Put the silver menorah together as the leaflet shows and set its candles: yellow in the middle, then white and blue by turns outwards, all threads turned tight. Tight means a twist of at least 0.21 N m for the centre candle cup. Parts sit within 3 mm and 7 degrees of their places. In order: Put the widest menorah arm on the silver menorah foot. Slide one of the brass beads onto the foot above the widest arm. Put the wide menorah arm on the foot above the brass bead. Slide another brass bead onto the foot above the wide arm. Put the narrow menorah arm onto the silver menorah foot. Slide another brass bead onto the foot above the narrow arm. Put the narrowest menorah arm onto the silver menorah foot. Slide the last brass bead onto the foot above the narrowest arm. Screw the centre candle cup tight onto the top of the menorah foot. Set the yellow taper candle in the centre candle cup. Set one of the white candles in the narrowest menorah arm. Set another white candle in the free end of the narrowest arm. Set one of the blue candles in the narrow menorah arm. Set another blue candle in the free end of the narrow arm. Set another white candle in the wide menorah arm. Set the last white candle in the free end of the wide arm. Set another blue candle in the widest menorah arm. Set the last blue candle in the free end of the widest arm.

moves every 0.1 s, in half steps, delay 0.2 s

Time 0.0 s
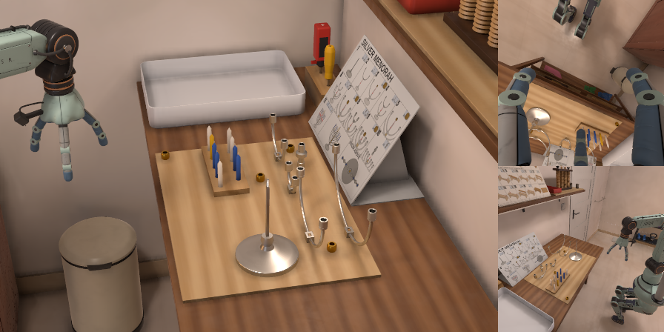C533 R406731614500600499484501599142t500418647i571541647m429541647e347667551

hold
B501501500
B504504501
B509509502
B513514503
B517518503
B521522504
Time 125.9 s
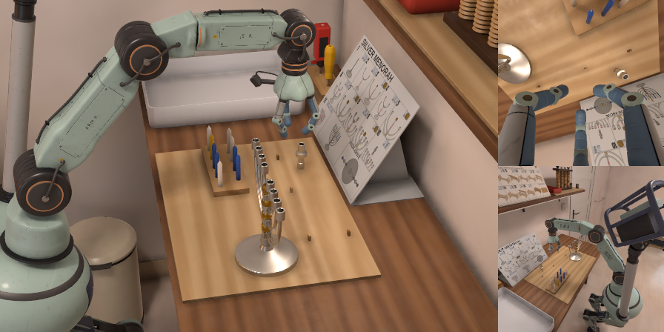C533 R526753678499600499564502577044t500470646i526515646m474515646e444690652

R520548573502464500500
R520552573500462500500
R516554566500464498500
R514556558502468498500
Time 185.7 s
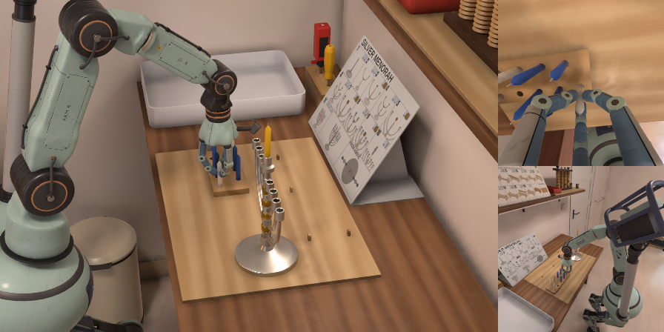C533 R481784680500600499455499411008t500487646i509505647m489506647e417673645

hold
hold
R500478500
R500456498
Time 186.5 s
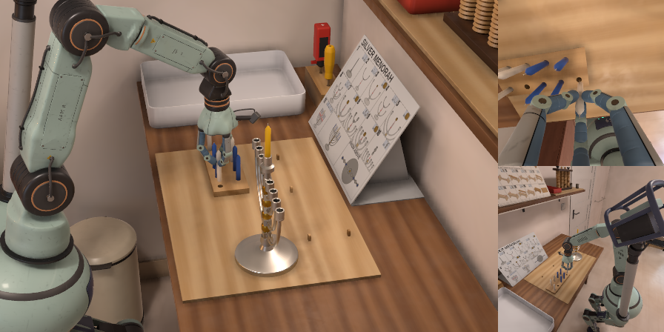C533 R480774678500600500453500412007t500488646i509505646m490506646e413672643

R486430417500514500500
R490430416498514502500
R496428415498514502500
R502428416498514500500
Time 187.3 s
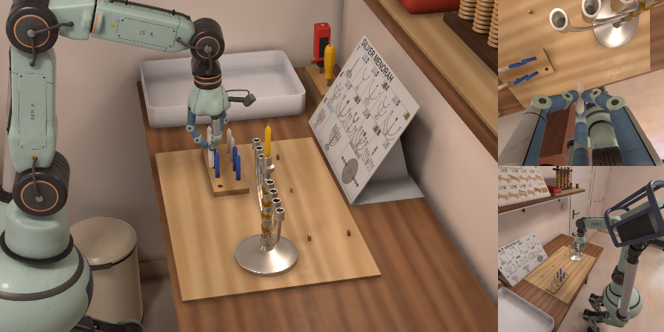C533 R478742645500600501437500422007t500488646i509505646m490506646e392667636

R537426427498514502500
R545426431498512502500
R551428434498512500500m512492493
R556430437498514500500
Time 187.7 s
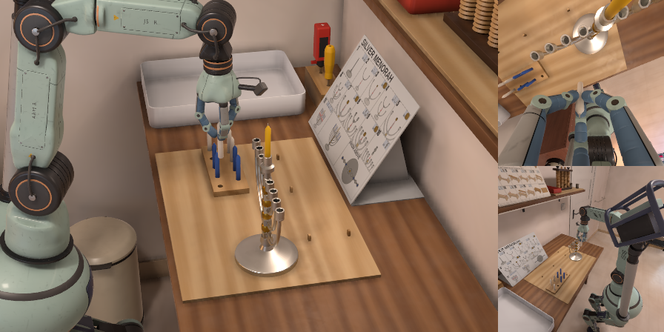C533 R485726628499600501429500429007t500488646i509505646m490506646e397668638

R561432442498512500500
R564436447498510500500
R562444454
R557460461
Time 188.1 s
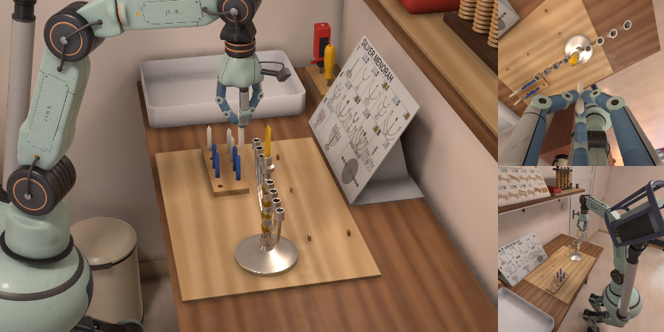C533 R497710615499600500424500436007t500488646i508505646m490505646e413671634

R545500472
R535540480
R522574489
R513590493
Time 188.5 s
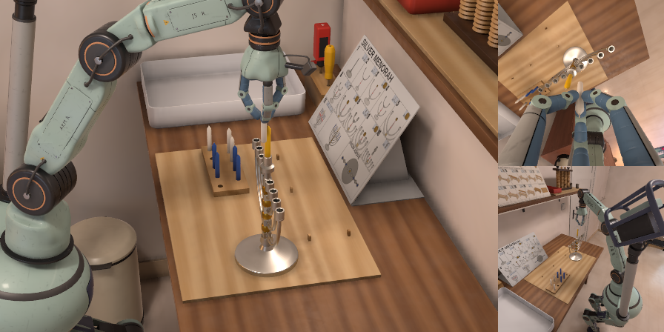C533 R507706608499600500422499437007t500488646i508505646m490505646e431679628

R505576497
R502552500
R502526502
hold
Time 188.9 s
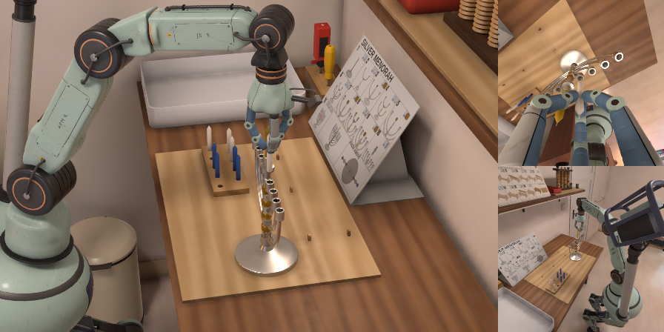C533 R510722606499600500422499437007t500488646i508505646m490505646e429678629

R500500500
hold
R500500500
hold
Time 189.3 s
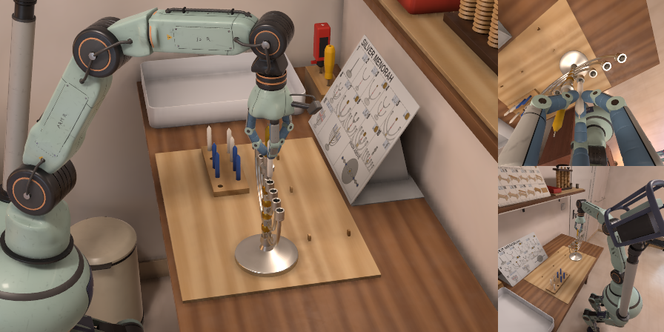C533 R510724607499600500422499437007t500488646i508505646m490505646e428677629

hold
R500502500
R498508498502500500500
R498510498502500502500
R498510498
R500512500
R500512500
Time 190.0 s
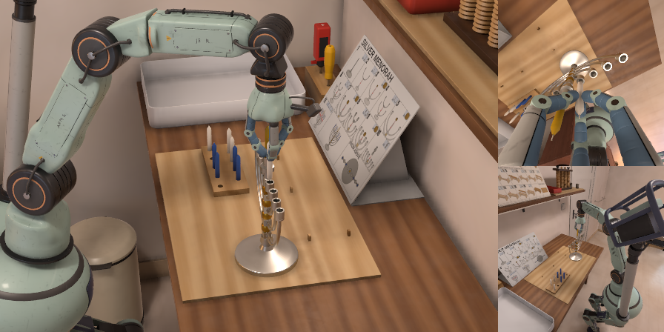C533 R509726606499600501422500437007t500488646i508505646m490505646e427677629

R500510500t500510495i488493493
R500512500
R500512500
R500510500
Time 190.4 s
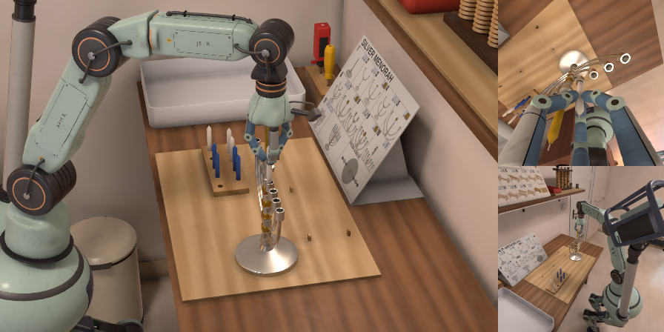C533 R509728606498600501422499437007t500488646i508505646m490505646e427677629

R500510500
R500512500
R500512500
hold
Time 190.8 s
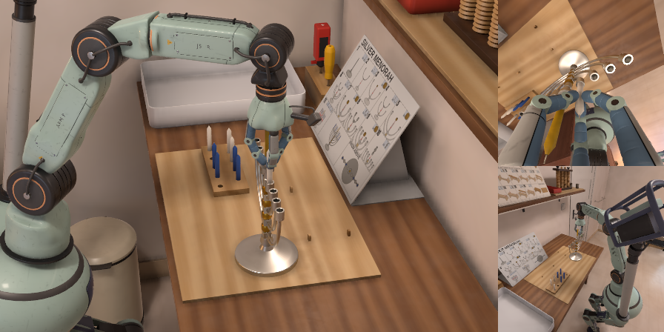C533 R510731606498600501422499437007t500488646i509505646m490505646e427677629

R498502500
hold
hold
Rt500508496i490494494m510494494
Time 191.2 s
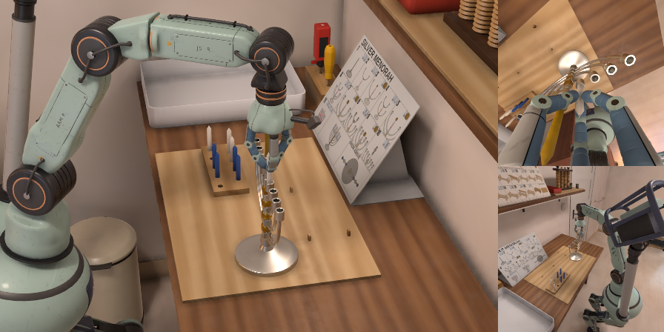C533 R509732606499600501422499437007t500488646i509505646m490505646e427677629

Rt500503499i496498498m504498498
Rt500499500i501500500m499500500
Rt500497500i503501500m497501500
Rt500496500i504502500m496502500
Ri503502500
Rt500499500i504503500
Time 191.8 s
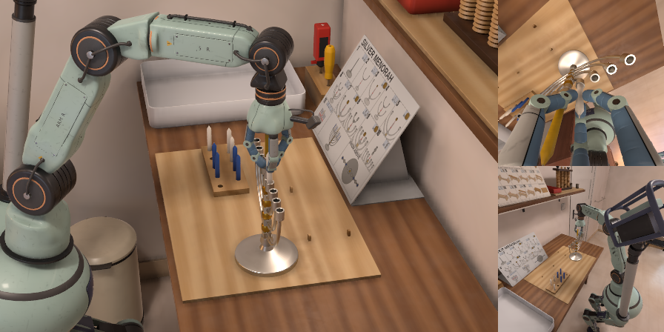C533 R509732606499600501422499437011t500485646i511505646m487506646e427677630

Rt500499500m499501500
hold
hold
Rm500501500
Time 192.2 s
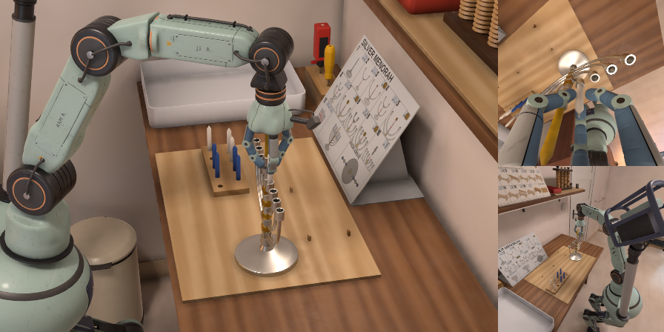C533 R509732606499600501422499437018t500483646i515508646m485508646e427677630

hold
hold
hold
hold
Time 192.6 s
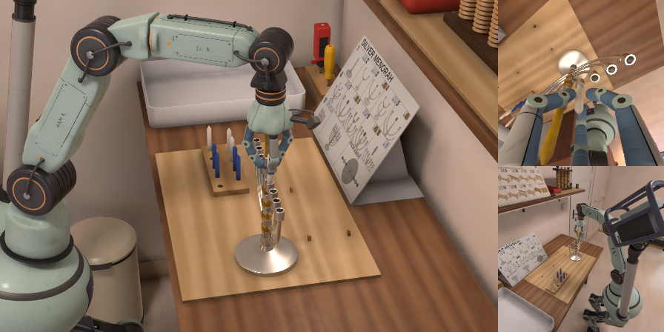C533 R509732606499600501422499437019t500482646i515509646m485509646e427677630

hold
hold
hold
hold
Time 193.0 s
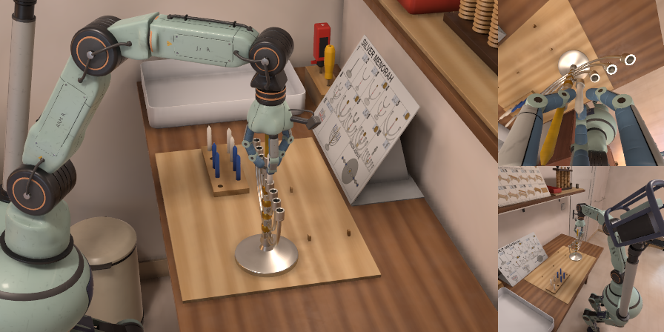C533 R509732606499600501422499437019t500482646i515509646m485509646e427677630

hold
hold
R500476500
R500450502t500496500i503502500m497502500
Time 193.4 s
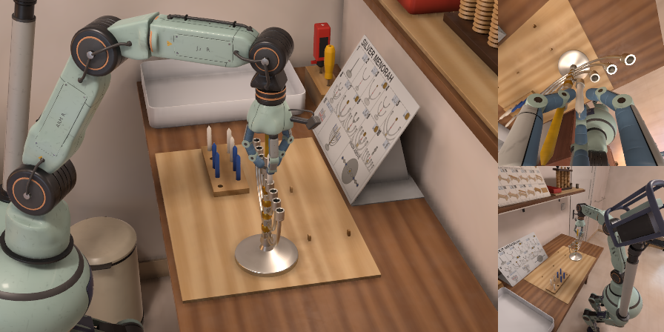C533 R509732606499600501422499437019t500482646i515509646m485509646e427677630

R499424506
R497410513
R492406530
R490418551m499500500
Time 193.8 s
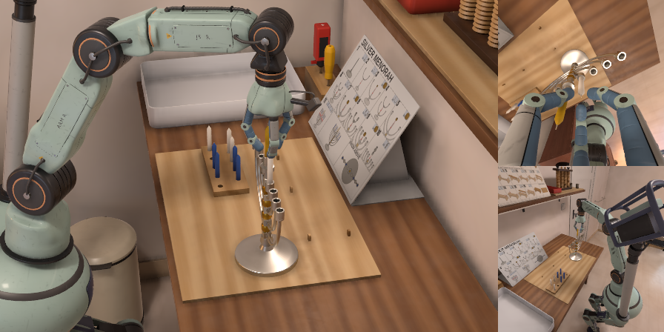C533 R509720607499600501422499437025t500479646i517510646m483510646e428677629

R486444577
R481474594
R477502601500496500500
R478524599500490500500
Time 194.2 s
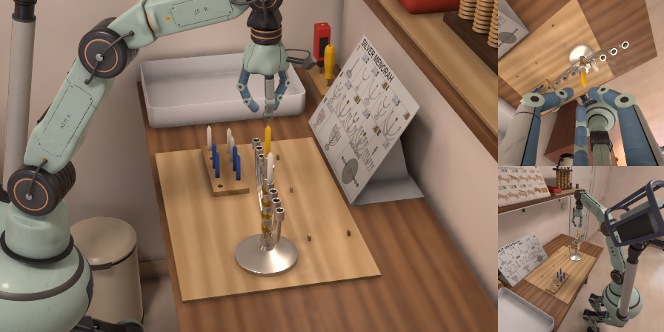C533 R507706617499600500422499437026t500478646i518510646m482511646e430678631

R479538594502486500500
R481546594502484500500
R481550592502484500500
R480554590502484500500
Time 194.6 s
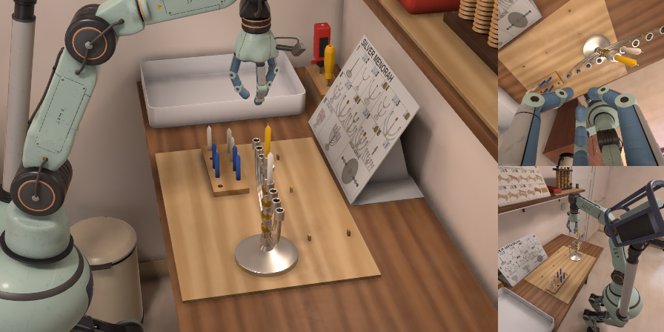C533 R502711641499600500428499431027t500478646i518510646m482510646e421674637

R482558588502484500500
R483558585502484500500
R482562586502482500500
R481562584500484500500
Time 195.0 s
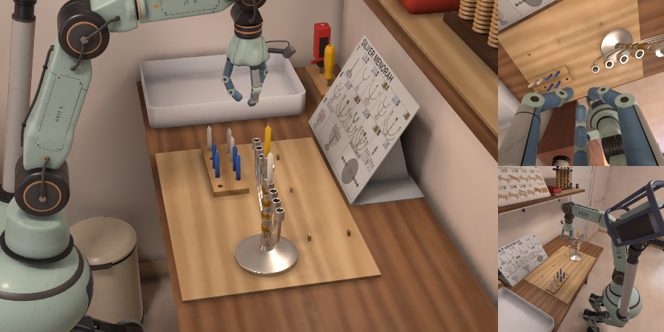C533 R498723661499600499437499423027t500478646i518510646m482510646e416672640

R483562583500484500500
R485562583502484500500
R483564583502482500500
R481564584502482500500
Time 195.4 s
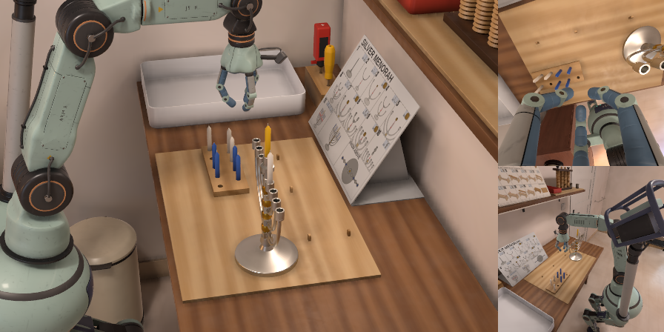C533 R495735677499600499445498416027t500478646i518510646m482510646e416673643

R483564581502484500500
R483564581502484500500
R483566581500484500500
R482566579500484500500
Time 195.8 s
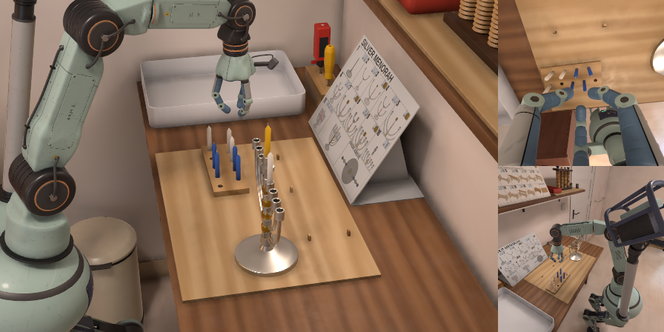C533 R491751697500600499458499409027t500478646i518510646m482510646e419675649

R484568579502484500500
R486564570502486500500
R489560552502488500500
R494556530502492500500
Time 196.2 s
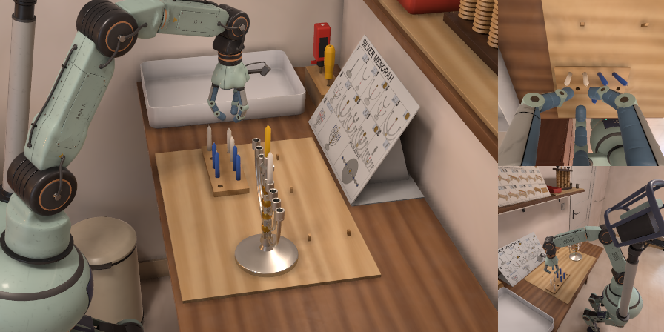C533 R488765714500600499469499405027t500478646i518510646m482510646e425679658

R498552511
R498554502
R500548500
R500540498
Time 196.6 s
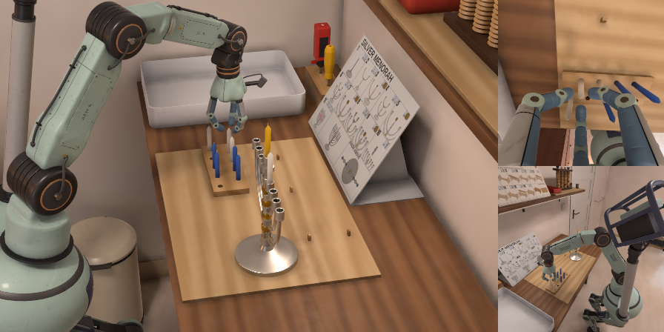C533 R486777720500600499474499403027t500478646i518510646m482510646e428683663

R500522500
hold
hold
hold
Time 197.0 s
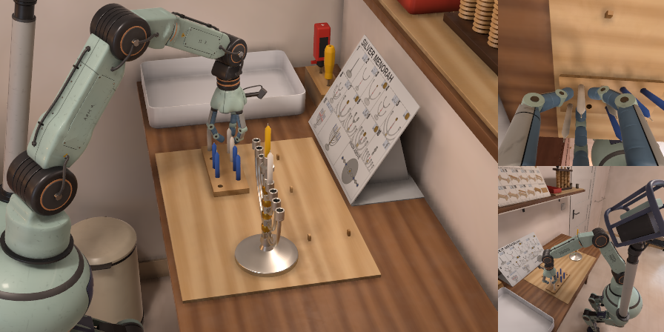C533 R486784720500600499474499403027t500478646i518510646m482510646e430685665

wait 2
R498498498t500504500i496498500m504498500
hold
R500500500t500504500i496498500m504498500
Rt500504500i496498500m504498500
Rt500504500i496498500m504498500
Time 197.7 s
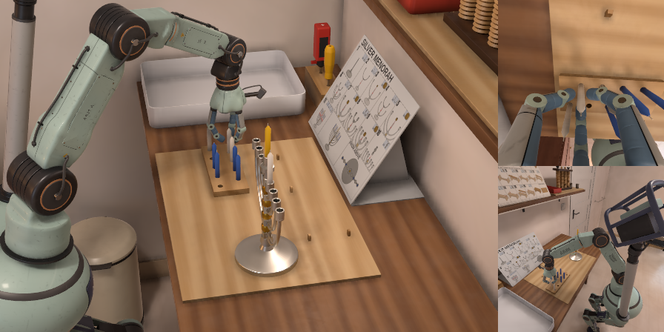C533 R486784720500600499474499403020t500482646i515509646m484509646e430685665

Rt500504500i496498500m504498500
Rt500504500i496497500m504497500
Rt500504500i496497500m504497500
Rt500501499i497498498m503498498
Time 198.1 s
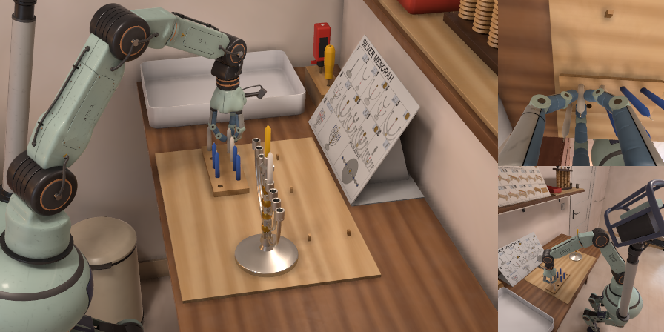C533 R486784720500600499474499403011t500487646i511507647m488507647e430685665

Rt500505497i492496495m508496495
Rt500509495i487493492m513493492
Rt500510495i487493492m513493492
hold
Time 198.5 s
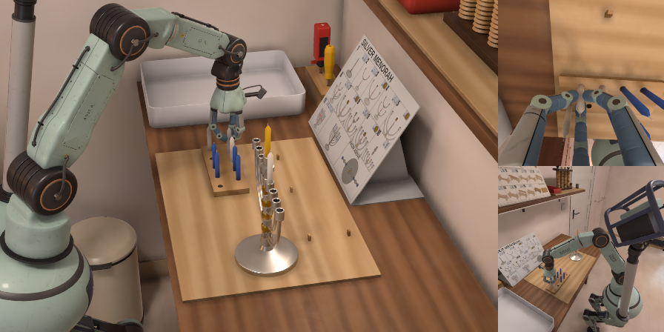C533 R486784720500600499474499403008t500487646i510506646m490506646e430685665

hold
R500480500
R500456500
R500436498500498500500
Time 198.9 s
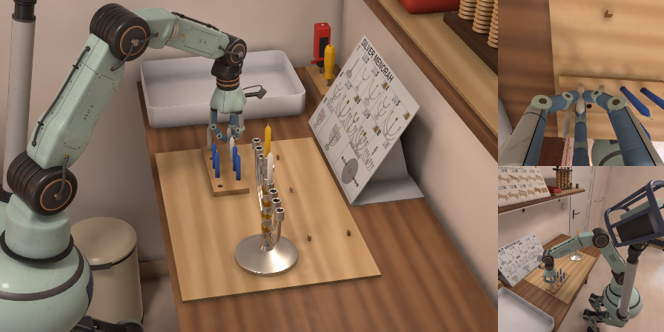C533 R486784720500600499474499403007t500488646i509506646m490505646e430685665

R501424494500494500500
R504412483500492500500
R506404472500490500500
R509400457500490500500
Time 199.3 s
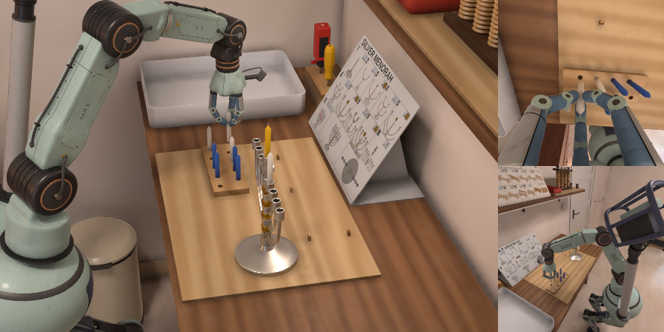C533 R486769719500600500477500403007t500488646i509506646m490505646e427682662

R513408444498490500500i489492492
R516418431498490502500
R518426422500490502500
R520434414500488500500
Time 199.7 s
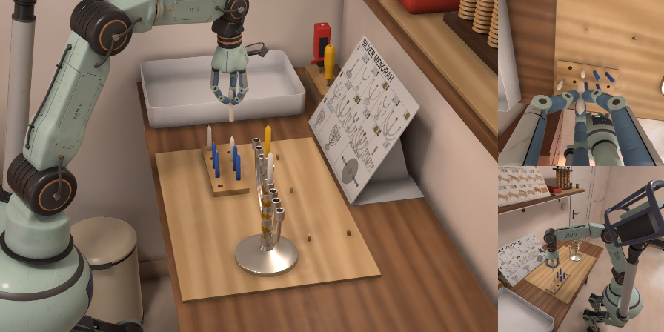C533 R488749709500600499484500401007t500488646i509505646m490505646e422677655

R522442409498488500500
R521450408498490500500
R523456405498490500500
R524462403498490500500
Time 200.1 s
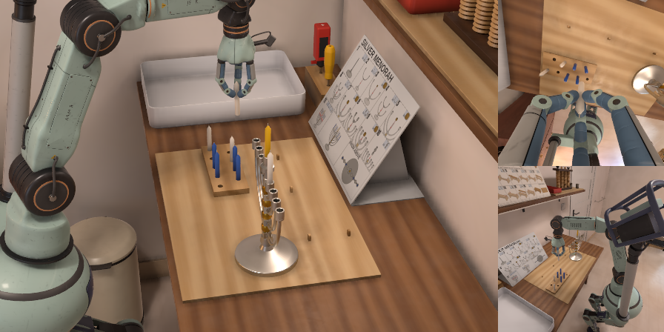C533 R493735690499600500492500400007t500488646i509505646m490505646e418674647

R524468401498490500500
R523472399498490498500
R523474397498490498500
R525476397498490500500i489493494m513495493
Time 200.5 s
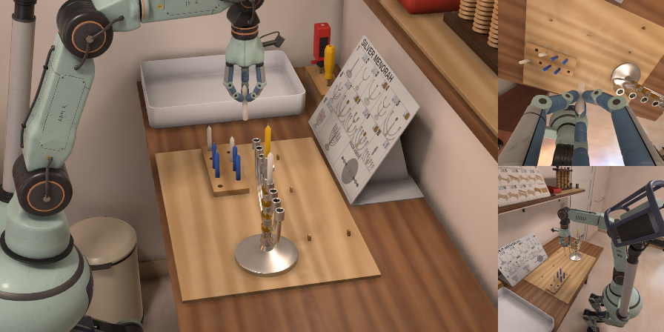C533 R498727669499600500500500400007t500488646i509505646m490505646e416673642

R526480394500490500500
R525486397498490500500
R523488397498490500500
R522496401498490500500
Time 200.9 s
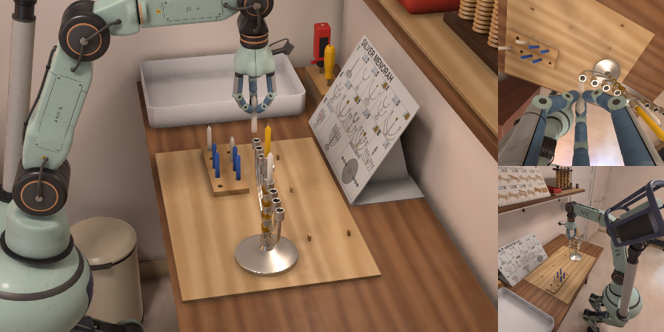C533 R503722646500600501508501400007t500488646i510506646m490506646e417673639

R522506409498490500500
R516516439
R508524472498496498500
R502516491
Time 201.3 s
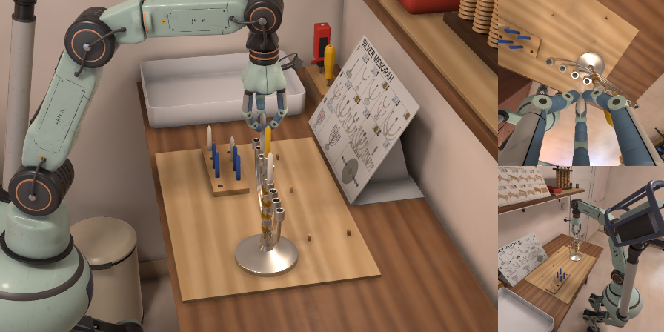C533 R507722626499600500515501401007t500488646i510506646m490506646e422675635

hold
R500500500
hold
hold
hold
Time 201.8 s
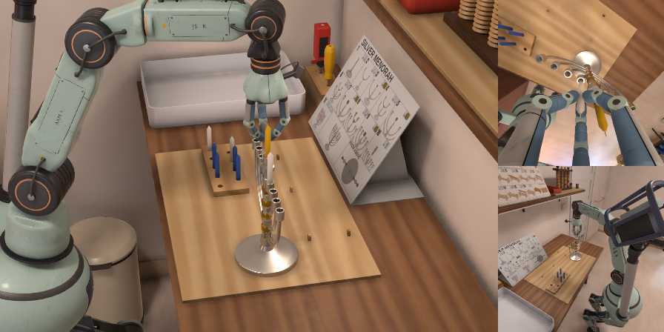C533 R508724623500600499516500401007t500488646i510506646m490506646e422675634

hold
R500502500
R500508500500500502500
R500510500
R500512500
R500512500
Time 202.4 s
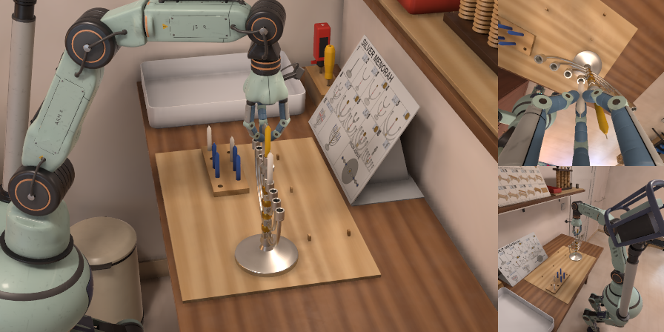C533 R508725624499600500516500401007t500488646i510506646m490506646e423675634

R498512500
R500512500
R500510500
R500512500
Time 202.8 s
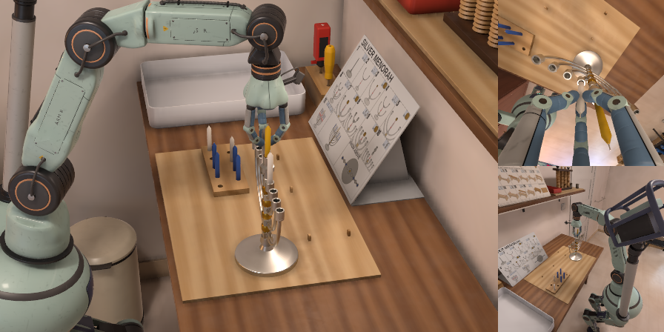C533 R507728624499600500516500401007t500488646i510506646m490506646e422675634

R500512500
R500510500i489492493m512493493
R500510500
R500510500
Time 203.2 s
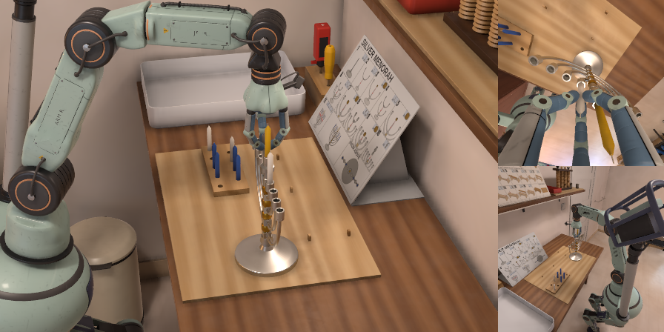C533 R508730623499600500516500401007t500488646i510506646m490506646e422675634

R500506500
hold
hold
Rt500507496i492495495m509496495
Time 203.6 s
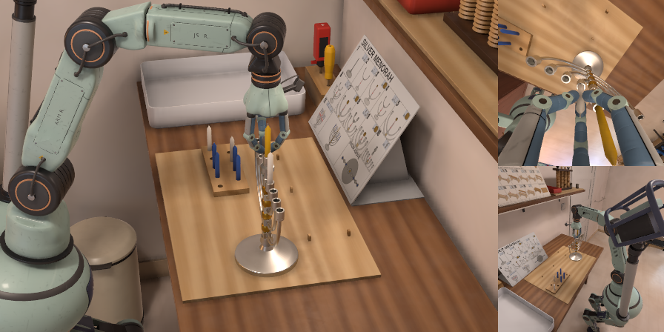C533 R508732623499600500516500401007t500488646i510505646m490505646e422675634

Rt500502499i498498499m503499499
Rt500499500i501501500m499501500
Rt500497500i503502500m497502500
Rt500496500i503502500m497502500
hold
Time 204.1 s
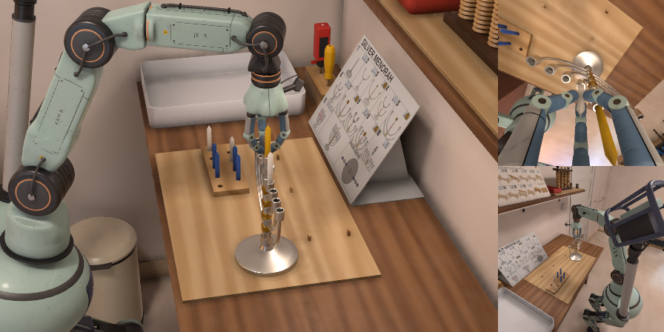C533 R508732623499600500516500401010t500487646i511506646m489506647e422675634

Ri503501500m497501500
Ri502501500m498501500
Rt500499500i502501500
hold
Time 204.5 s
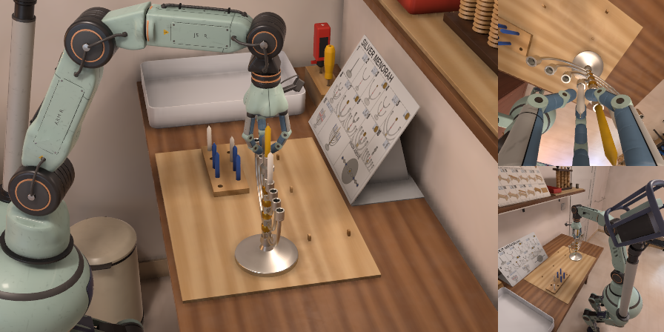C533 R508732623499600500516500401017t500483646i514508646m486508646e422675634

hold
hold
hold
hold
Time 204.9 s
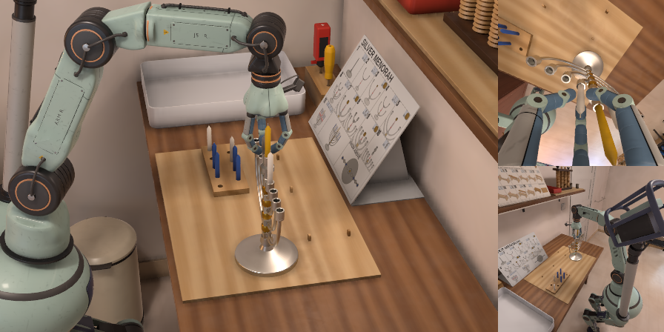C533 R508732623499600500516500401019t500482646i515509646m485508646e422675634

hold
hold
R500476500
R498452502t500496500i503502500m497502500
